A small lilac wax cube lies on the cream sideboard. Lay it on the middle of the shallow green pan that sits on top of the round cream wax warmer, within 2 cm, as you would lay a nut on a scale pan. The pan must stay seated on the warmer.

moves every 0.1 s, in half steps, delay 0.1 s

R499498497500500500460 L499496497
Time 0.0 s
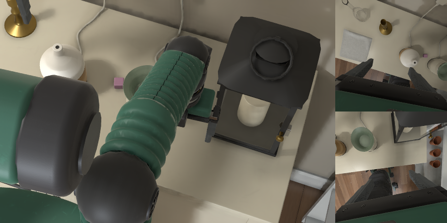C564 R515755368500600500597500476110e492653301 L416758441500600500597500476110e403673365

R492498512500506500460
R481496533501514498460
R466496557502524496469
R453496575503532497500
R447498584503536497500
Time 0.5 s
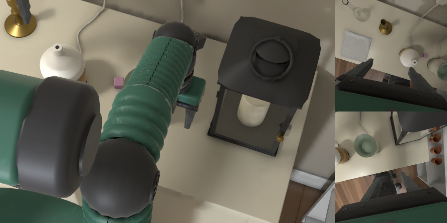C564 R510755377502600500593499464058e492654305 L416758441500600500597500476110e403673365

R445498585503536497500
R445502585503536497500 L499498497
R445504583503538497500
R445508583505538498500
R445514583506536496500
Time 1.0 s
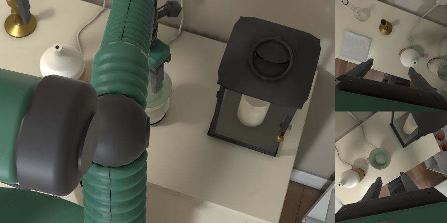C564 R496755399505600500576497435058e490660323 L416758441500600500597500476110e403673365

R446524581506536496500
R448534577503538497500
R454544574503538497500
R459556567505536498500
R467568560506536496500
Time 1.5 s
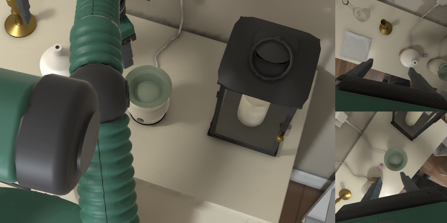C564 R483765420508600500549496413058e482673343 L416758441500600500597500476110e403673365

R473578551506536496500 L502496496
R482588540505536498500
R491594531505536498500
R496596523504538495500
R502598516504538495500
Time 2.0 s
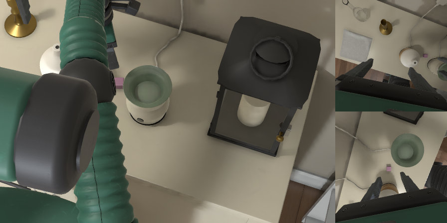C564 R476790433512599499514497401058e475697359 L416758441500600500597500476110e403673365

R506598511505536498500
R510600507505534498500
R513588501503526497500
R512568499503514499500
R510540498
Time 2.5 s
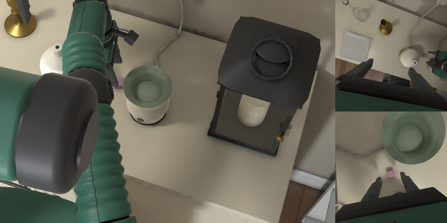C564 R478813435514599497489499401058e473712364 L416758441500600500597500476110e403673365

R505516498
hold
hold
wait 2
R502496496
R502494495
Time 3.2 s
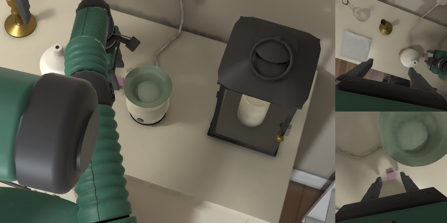C564 R478816435514599498488500401058e473715365 L416758441500600500597500476110e403673365

R502492495
hold
hold
hold
R506522496500502500500
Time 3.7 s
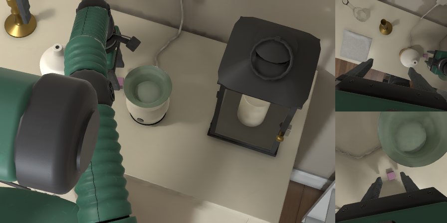C564 R479816434514599498488500401058e473714365 L416758441500600500597500476110e403673365

R509546495500504500500
R509544495
R505528498502502501500
R503512497
hold
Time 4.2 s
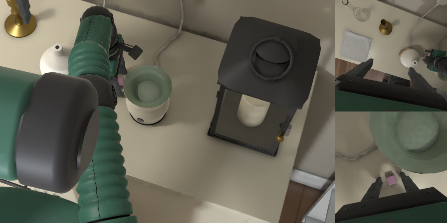C564 R480825434514599498486500401058e474720366 L416758441500600500597500476110e403673365

R502496496
hold
R501496498500500500462
hold
hold
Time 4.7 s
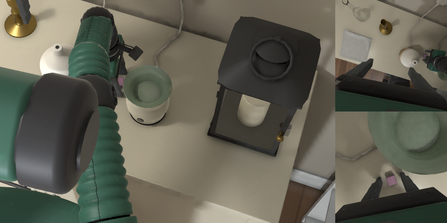C564 R480825434514599498486500401050e474720366 L416758441500600500597500476110e403673365

hold
hold
hold
R502492496
R503472497500500500492
R505444498
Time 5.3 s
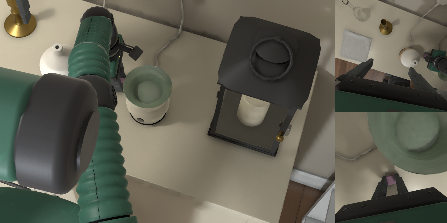C564 R480824434514599498486500401025e474719366 L416758441500600500597500476110e403673365

R508414501
R514394502
R526386501
R538390499
R553402489
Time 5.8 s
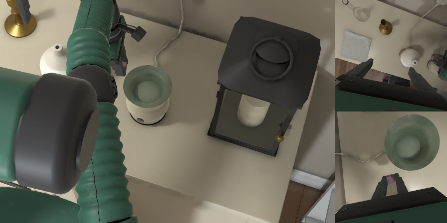C564 R483803435514599499486501401025e475706363 L416758441500600500597500476110e403673365

R563418471
R563454438
R552490414
R533510416
R518512436
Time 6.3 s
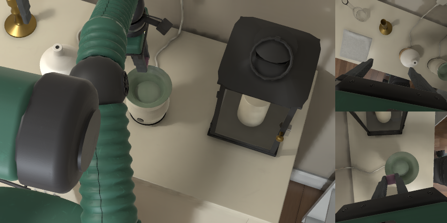C564 R497788425514599499486501401025e481687354 L416758441500600500597500476110e403673365

R507508466
R501502487
hold
hold
hold
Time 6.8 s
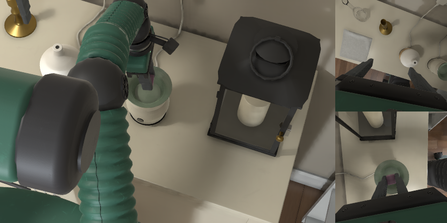C564 R499790416514599498486500401025e481682350 L416758441500600500597500476110e403673365

hold
R501522498
R501546498
R501552498
R501542498502500501500
R499528497
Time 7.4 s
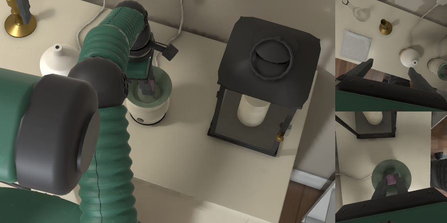C564 R499798416514599498486499401025e481686353 L416758441500600500597500476110e403673365

R499514497
R501504498
hold
hold
hold
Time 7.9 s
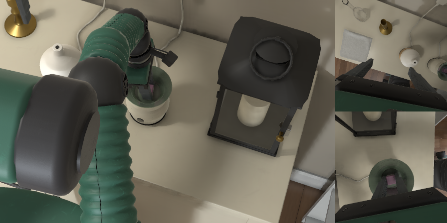C564 R499802416514599498486500401025e481688355 L416758441500600500597500476110e403673365

R501500498500500500512
hold
hold
R501496498
R499484497
R499464497
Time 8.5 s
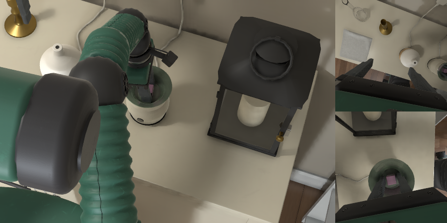C564 R499802416514599498486500401037e481688355 L416758441500600500597500476110e403673365

R496440498
R495420498
R495410498500500500540
R495410498500500500540
R496422498500500500540
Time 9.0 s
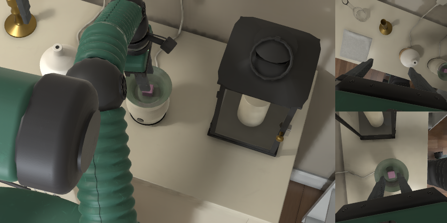C564 R498787417514599499486501401042e480680349 L416758441500600500597500476110e403673365

R498440499498500499540
R499462497498500499539
R499482497
hold
hold
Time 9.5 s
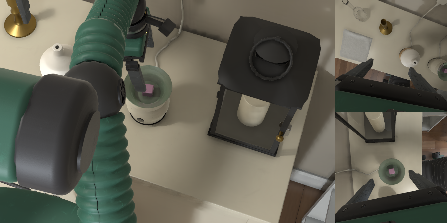C564 R497773417514599498486500401110e480676345 L416758441500600500597500476110e403673365

hold
hold
hold
hold
hold
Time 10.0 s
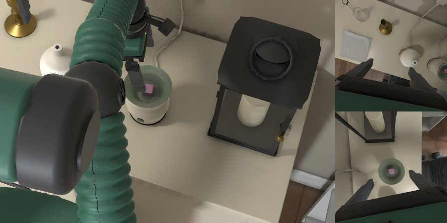C564 R497773417514599498486500401110e480676345 L416758441500600500597500476110e403673365

hold
hold
hold
hold
hold
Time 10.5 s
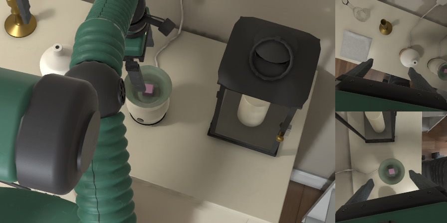C564 R497773417514599498486500401110e480676345 L416758441500600500597500476110e403673365

done
